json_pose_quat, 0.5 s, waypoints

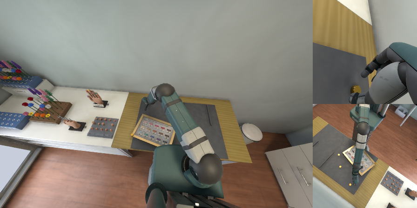R 613 340 70, 18 -16 -97, 65 76 -1, 21, tips 15 22 124, 15 72 125, 6 43 74. Base. Camera 11 181 967, 56 6 -83, 11 -99 0
{"arm": {"position": [0.613, 0.340, 0.070], "rotation": [0.113, 0.344, 0.931, -0.045], "gripper": 0.021, "thumb": [0.015, 0.022, 0.124], "index": [0.015, 0.072, 0.125], "middle": [0.006, 0.043, 0.074]}, "base": [0.000, 0.000, 0.000]}

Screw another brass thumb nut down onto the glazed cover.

{"arm": {"position": [0.652, 0.331, 0.037], "rotation": [0.127, 0.344, 0.929, -0.049], "thumb": [0.015, 0.021, 0.124]}}
